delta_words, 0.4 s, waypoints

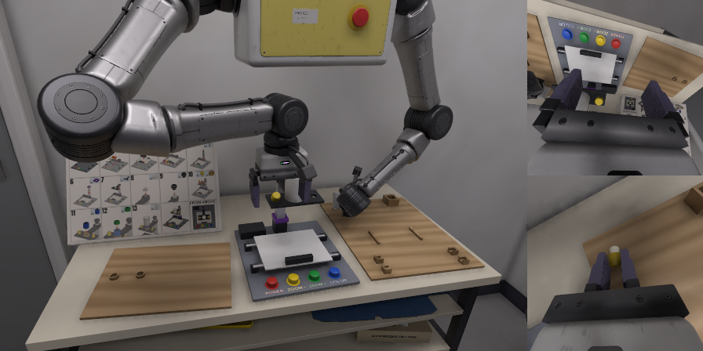R 282 526 958, 12 51 85, 99 1 -15, 20. L 37 314 600, 0 100 1, -97 0 -23, 94. Base. Camera 584, 0 41 91, 100 -1 0

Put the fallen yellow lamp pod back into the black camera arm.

R left 32 up 83 near 53 tipnear 17 cw 14 tipleft 16 close 5 L right 0 tipaway 0 B500500500
